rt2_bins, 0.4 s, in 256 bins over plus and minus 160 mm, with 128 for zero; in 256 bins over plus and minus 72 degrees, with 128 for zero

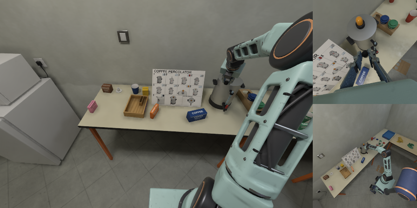R 670 -276 328, 47 -33 -81, -57 -82 0, 23. Base. Camera 1 138 771, 71 3 -71, 4 -100 0

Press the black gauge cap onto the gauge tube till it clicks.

0 126 89 100 128 128 127 255 128 128 128
